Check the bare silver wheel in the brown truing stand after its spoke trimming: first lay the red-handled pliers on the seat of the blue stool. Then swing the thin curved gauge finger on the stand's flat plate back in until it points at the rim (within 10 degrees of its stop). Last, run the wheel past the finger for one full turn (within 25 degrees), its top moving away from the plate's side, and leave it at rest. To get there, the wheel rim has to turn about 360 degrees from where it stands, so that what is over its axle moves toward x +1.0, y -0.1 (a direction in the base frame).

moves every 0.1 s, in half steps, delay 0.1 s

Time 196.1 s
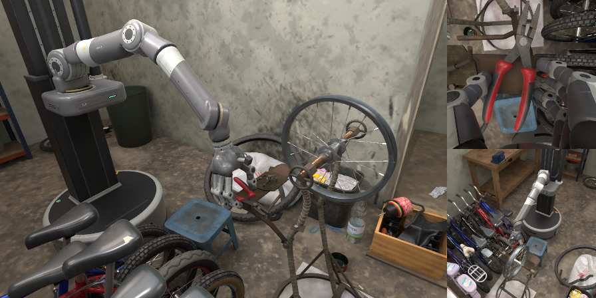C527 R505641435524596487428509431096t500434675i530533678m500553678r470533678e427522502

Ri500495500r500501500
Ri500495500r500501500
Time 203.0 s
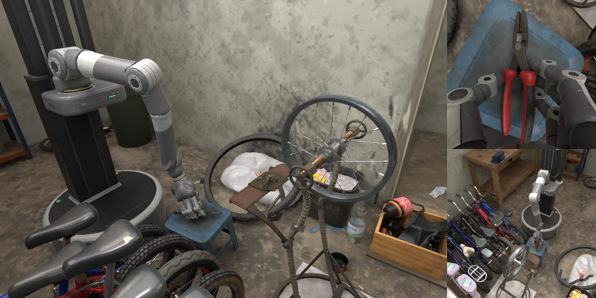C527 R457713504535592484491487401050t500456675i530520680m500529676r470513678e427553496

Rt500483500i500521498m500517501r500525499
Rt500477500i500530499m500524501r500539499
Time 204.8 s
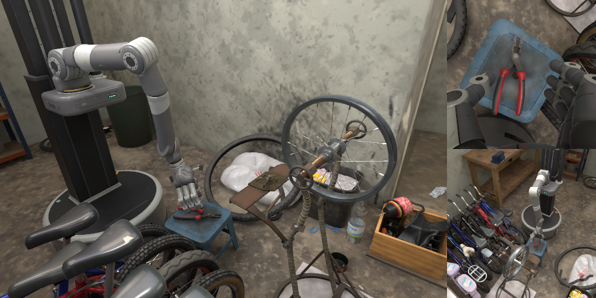C527 R458690503535593485494486401092t500441676i530556678m500556678r470557678e426526497

R535414487489446530500
R542414486488438536500
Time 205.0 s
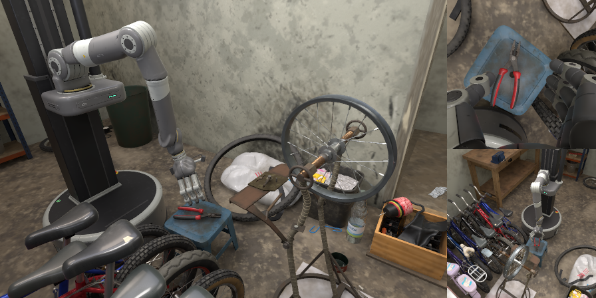C527 R460682502531594486504484401092t500441676i530556678m500556678r470557678e426519502

R547410483488438536500
R549408482486438536500
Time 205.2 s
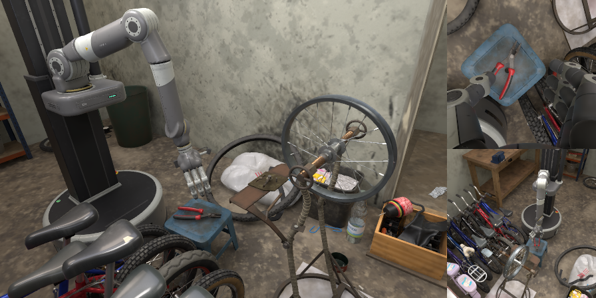C527 R465670500520597488536482408092t500441676i530556678m500556678r470557678e428506521

R556408479486434538500
R562406477485430540500e499486563
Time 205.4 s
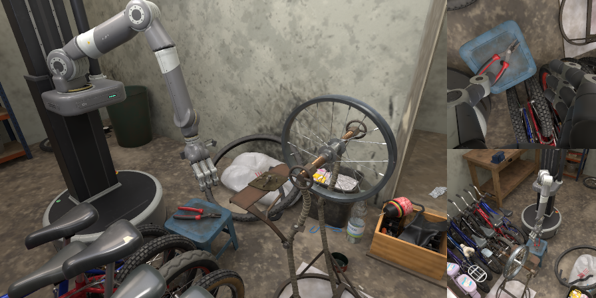C527 R471660498510599487559484421092t500441676i530556678m500556678r470557678e428502531

R566410469481426539500e501500543
R569418464476422534500e505508534
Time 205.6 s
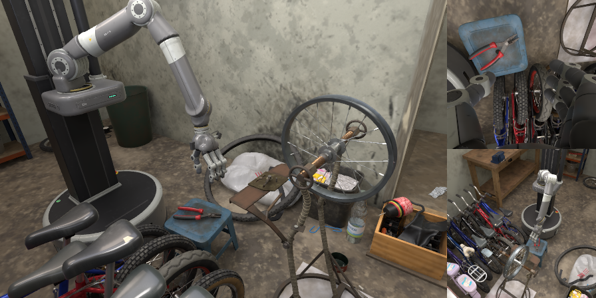C527 R477650495500599483580490440092t500441676i530556678m500556678r470557678e427502535

R569432466473422513500e497492534
R565444465470424489500e486472536
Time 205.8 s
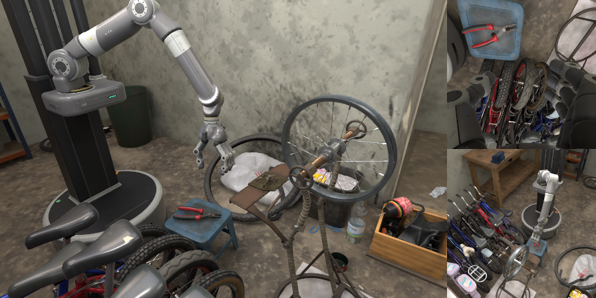C527 R485642491497596474595494468092t500441676i530556678m500556678r470557678e427501538

R561454462470422477500e483468531
R566460461471422475500e489478524
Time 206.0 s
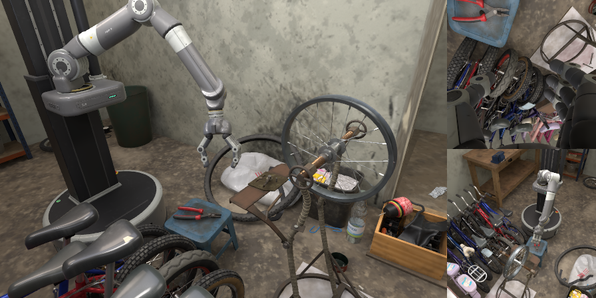C527 R492636487512593465599486497092t500441676i530556678m500556678r470557678e425497541

R566468459471424475500
R566474459473424474500
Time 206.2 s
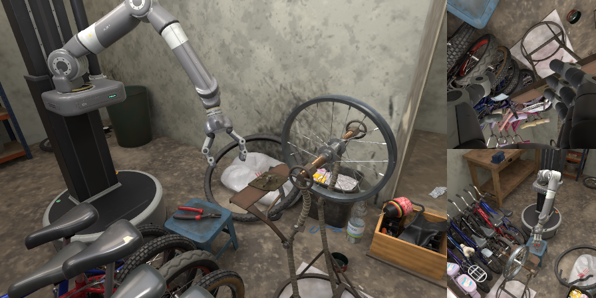C527 R498633483526589462596481520092t500441676i530556678m500556678r470557678e425496542

R562478458472426476500
R560480458474430476500
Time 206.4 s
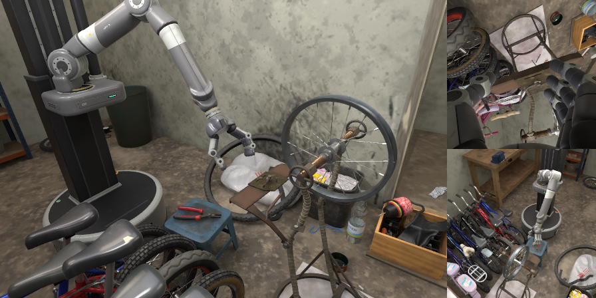C527 R507629477549580465580475555092t500441676i530556678m500556678r470557678e426498541

R552484466480440479500
R537488471485456484500
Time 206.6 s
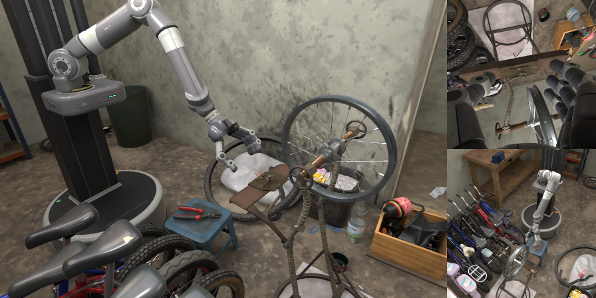C527 R514627473563572472561476575092t500441676i530556678m500556678r470557678e427501537

R522492484490474490500
hold
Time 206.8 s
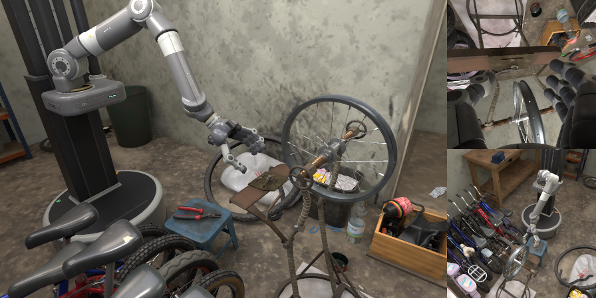C527 R518625471570568478549477584092t500441676i530556678m500556678r470557678e428503534

hold
hold
